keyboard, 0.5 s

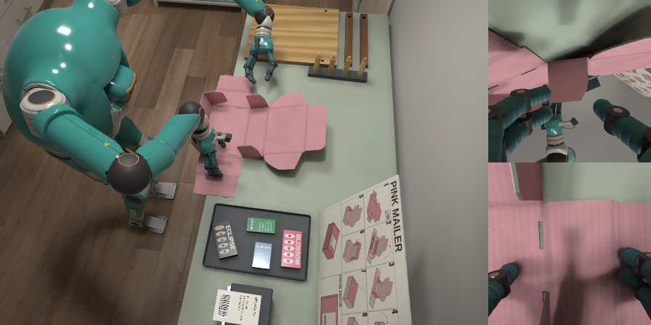R -114 1074 651, 26 96 -6, -14 -3 -99, 100, tips 0 -59 145, 12 58 147, -12 58 146. L 22 1014 950, -10 40 -91, 87 -41 -28, 42, tips 0 32 146, 12 -27 147, -12 -26 146. Base. Camera 1095, -3 86 51, 100 3 0

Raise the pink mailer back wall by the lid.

R> x15 L> d26 f15 w1 i1 q16 j35 x21 thumb 0 -7 -2 index 0 5 -2 middle 0 5 -1
